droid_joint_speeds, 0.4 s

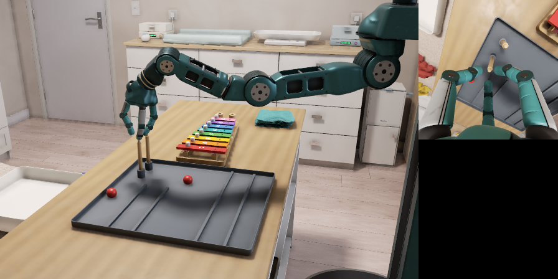R joints -20 75 41 -16 -69 -161, 737 207 934, 15 0 -99, -99 -1 -15, 27, tips 0 -21 153, 19 11 153, -19 11 153. Torso joints 491. Base. Camera 186 1297 1366, 27 -89 -35, -96 -29 0

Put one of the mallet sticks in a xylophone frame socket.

[0.02, 0.15, -0.46, 0.03, 0.18, 0.04, 0.82, 0.000, 0.000, 0.000, 0.000, 0.000, 0.000, 0.000, 0.000, 0.000, 0.000, 0.000, 0.000, 0.000]
